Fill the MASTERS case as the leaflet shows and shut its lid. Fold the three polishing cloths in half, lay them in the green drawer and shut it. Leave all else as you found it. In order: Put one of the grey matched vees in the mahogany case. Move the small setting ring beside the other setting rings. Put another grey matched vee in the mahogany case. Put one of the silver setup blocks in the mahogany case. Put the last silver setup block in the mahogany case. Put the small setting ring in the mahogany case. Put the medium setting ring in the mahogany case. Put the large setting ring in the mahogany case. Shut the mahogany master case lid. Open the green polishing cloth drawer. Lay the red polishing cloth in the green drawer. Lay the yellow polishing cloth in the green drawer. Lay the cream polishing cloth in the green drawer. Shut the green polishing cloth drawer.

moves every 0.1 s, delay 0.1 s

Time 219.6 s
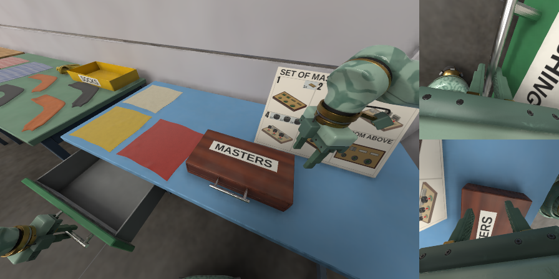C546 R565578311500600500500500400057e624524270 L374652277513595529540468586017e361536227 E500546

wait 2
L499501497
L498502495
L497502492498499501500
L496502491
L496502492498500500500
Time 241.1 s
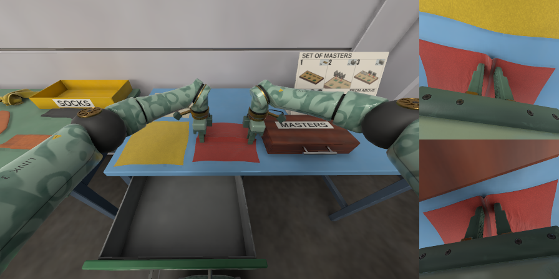C546 R544610357500600500494500400015e587541301 L491613359500600500506500600015e443548305 E500546

hold
hold
R500503500500500500495 L499503501499500500494
hold
hold
hold
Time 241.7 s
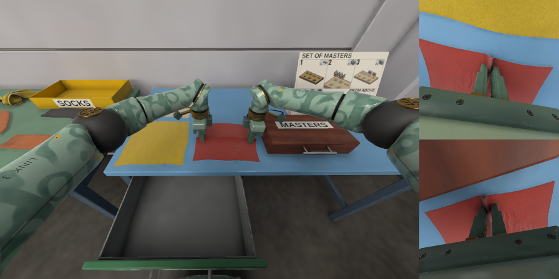C546 R544610357500600500494500400010e587541301 L491613359500600499506500600008e444548305 E500546

R501503500500500500496 L500503500500500500497
hold
R500503500500500500503 L500502500500500500505
hold
R500503500500500500495 L500503500500500500495
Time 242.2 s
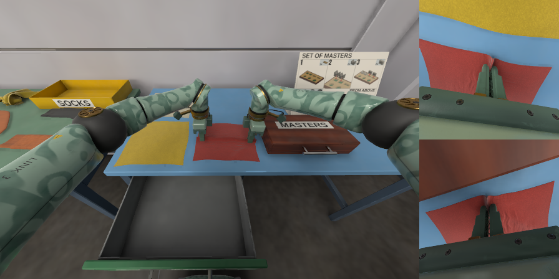C546 R544610357500600500494500400004e587541301 L491613359500600500506500600004e444548305 E500546

hold
hold
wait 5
R501498499 L500498500
R501493499 L500492500
R500484500 L500484499
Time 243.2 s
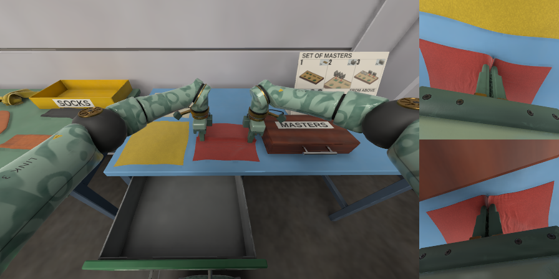C546 R544609357500600500494500400002e587540300 L491612359500600500506500600003e443547304 E500546

R500478500 L499478498
R500477499 L499476499
R500478499 L499478500
R500478500 L500477500
R501477500 L500477499
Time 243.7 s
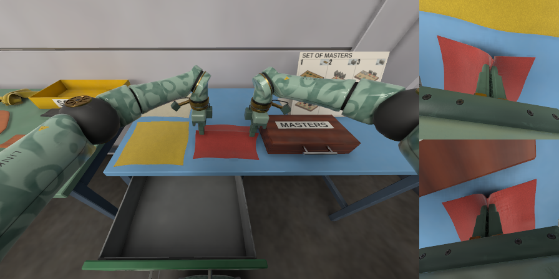C546 R544598357500600500494500400002e588533300 L491601359500600500505500600003e442540305 E500546

R501477500 L500477499
R500478499 L500478498
R499478499 L499478498
R499478497 L498477497
R499478495 L498478495500501500500
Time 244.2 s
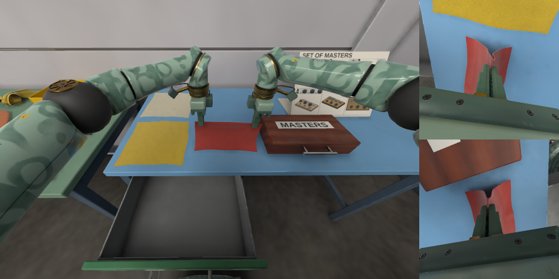C546 R544586357500600500494500400002e588527299 L491588358500600500505500600003e441533305 E500546

R498479495 L498479494
R498483495 L497483494
R498488496 L497489496
L499495498
R500498499 L500498499
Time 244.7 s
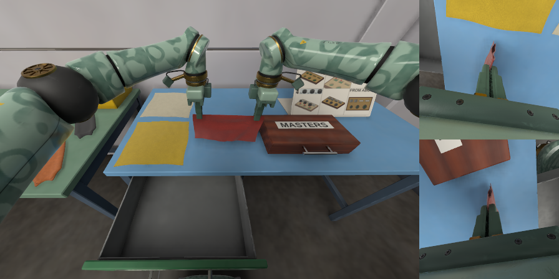C546 R543577355500600500494500400002e588522298 L490580356501600500506500600003e439528304 E500546

hold
hold
hold
hold
hold
